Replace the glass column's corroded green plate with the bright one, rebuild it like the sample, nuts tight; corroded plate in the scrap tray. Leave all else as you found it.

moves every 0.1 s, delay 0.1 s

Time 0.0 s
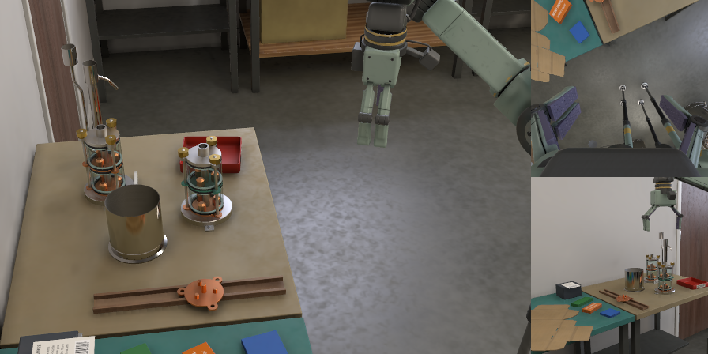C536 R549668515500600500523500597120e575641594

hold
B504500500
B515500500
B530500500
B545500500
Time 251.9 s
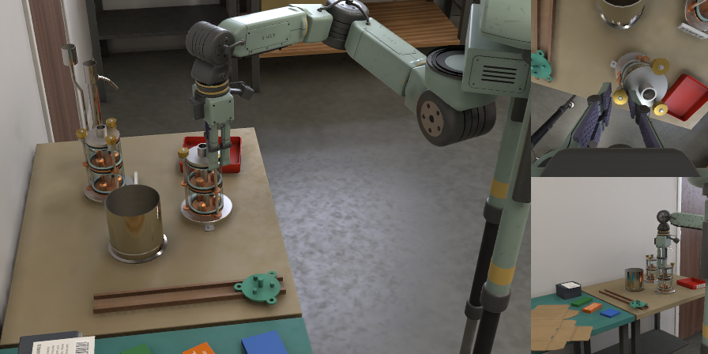C536 R478720572500600500453500588026e545674631

R505500509
R492500502
R481500493
R474500489
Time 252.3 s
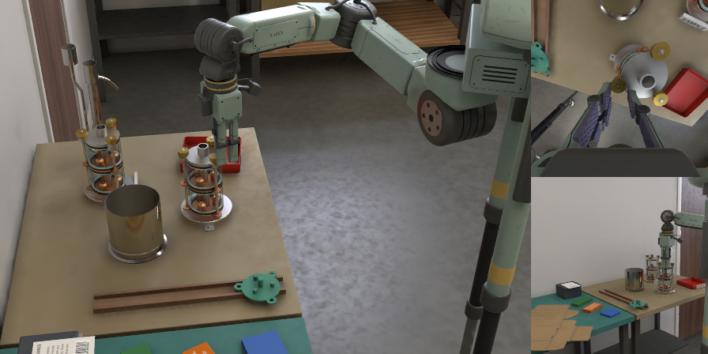C536 R481719574500600499452501588026e547674633

R476500489
R489500492
R503500497
R513500501
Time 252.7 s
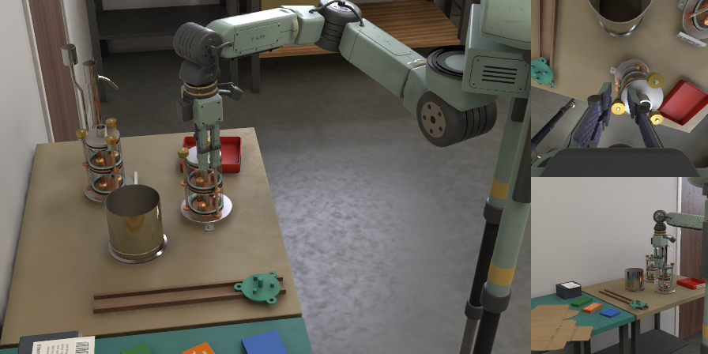C536 R472720569501600499453501588026e540673628

R516500506
R517500507
R517500508
R513500509
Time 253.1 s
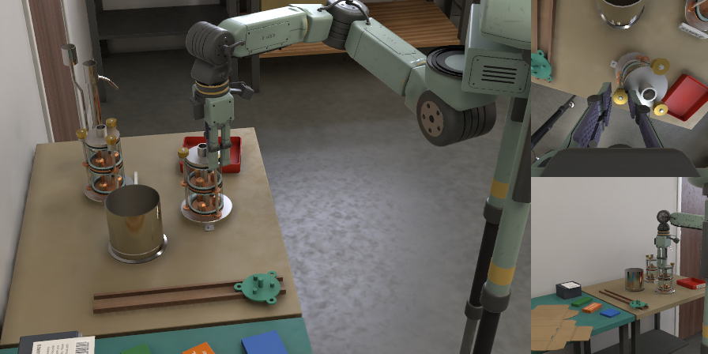C536 R479720572500600500453500588026e547674632

R506500509
R492500501
R481500493
R474500489
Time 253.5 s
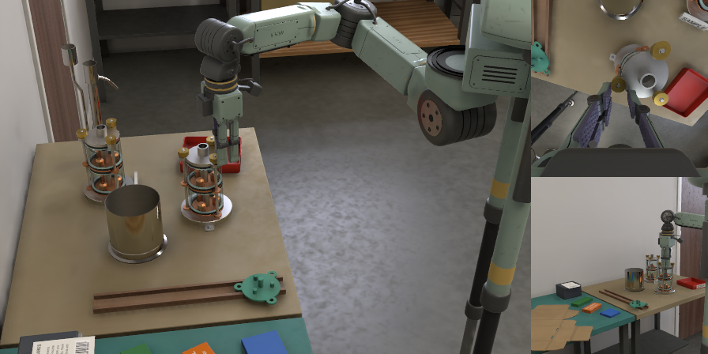C536 R481720574500600499452501588026e548674633

R476500489
R488500492
R503500497
R513500501
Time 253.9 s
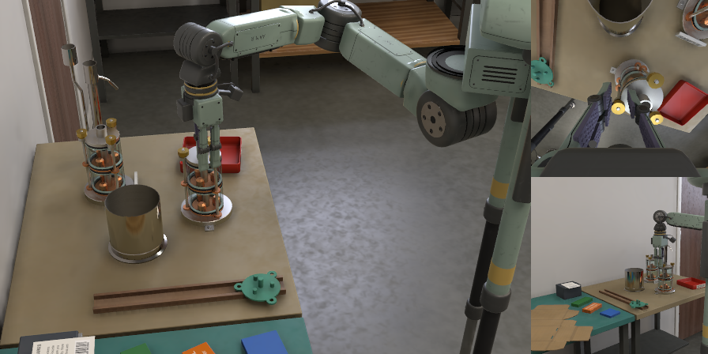C536 R473720569501600499453501588026e540673628

R516499505
R517500507
R517500507
R513499509
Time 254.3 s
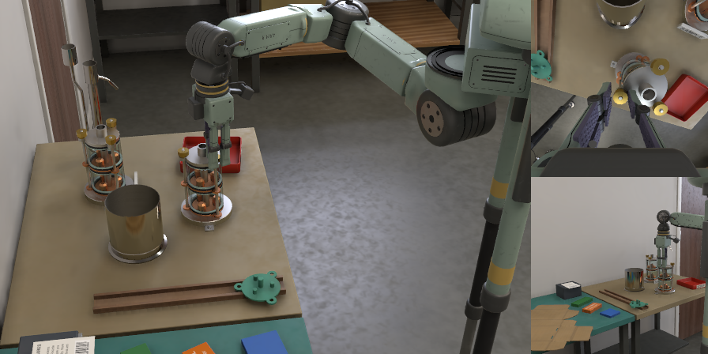C536 R478720571500600500453500588026e545673631

R505499509
R493500502
R481501493
R474501489
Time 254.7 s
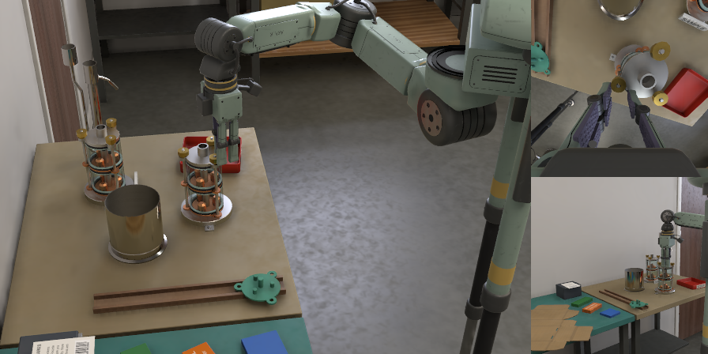C536 R479719573500600499452501588026e545674631

R476501490
R489500493
R503500496
R512500501
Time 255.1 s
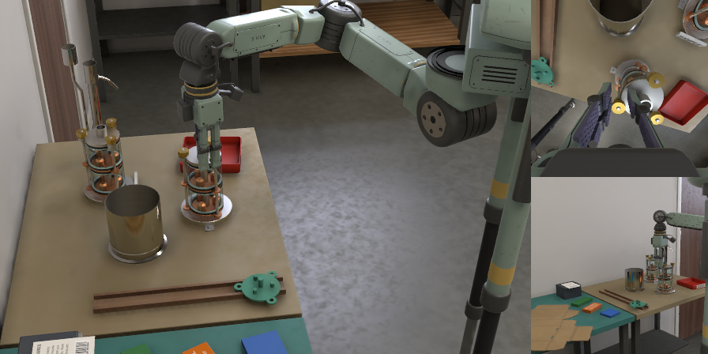C536 R473720569501600499453501588026e540673628

R515500506
R518500508
R517499508
R513499509
